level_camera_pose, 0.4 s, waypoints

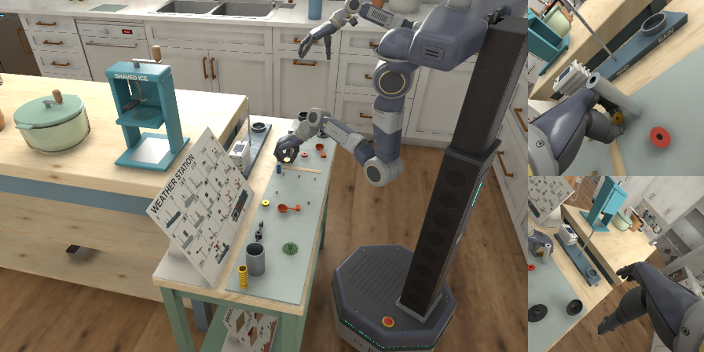R 198 587 1579, -17 98 -3, -97 -17 -19, 96, tips 15 -12 123, 21 106 124, 4 106 125, -13 107 122, -28 104 102. L 71 882 1263, 0 100 0, 97 0 -26, 18, tips 15 -31 124, 23 -64 125, 6 -64 125, -10 -40 60, -21 -40 54. Base. Camera 1705, -1 61 80, 100 2 0
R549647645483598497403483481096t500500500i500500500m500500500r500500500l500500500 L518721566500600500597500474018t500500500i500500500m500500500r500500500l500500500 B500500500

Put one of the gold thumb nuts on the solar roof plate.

L511710563500600500598500480003t500489497i499505499m500507498r500499497l500499498
